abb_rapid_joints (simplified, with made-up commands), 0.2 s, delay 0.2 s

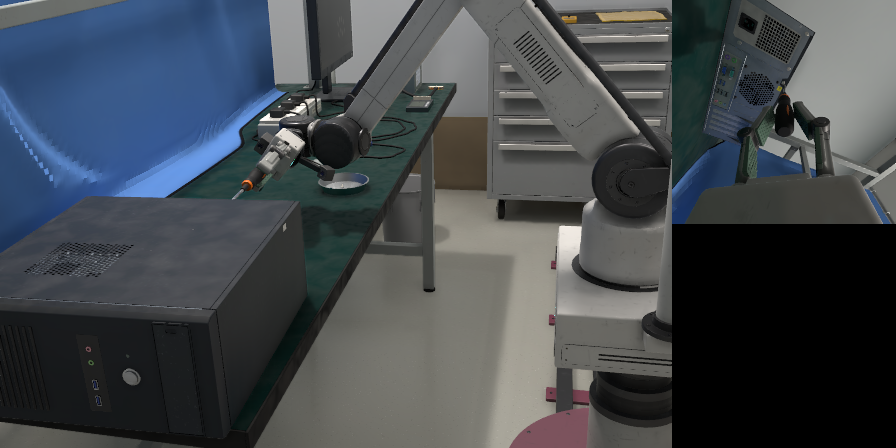R joints 11 41 142 90 103 -37, 656 124 150, -4 100 0, -60 -2 80, 27. Torso joints 111. Camera 163 1339 563, 26 -89 -37, -96 -26 -6
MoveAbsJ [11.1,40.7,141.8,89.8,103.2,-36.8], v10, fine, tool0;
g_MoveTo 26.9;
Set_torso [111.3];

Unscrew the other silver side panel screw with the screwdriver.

MoveAbsJ [11.2,40.7,141.9,90.3,103.2,21.9], v10, fine, tool0;
g_MoveTo 0.0;
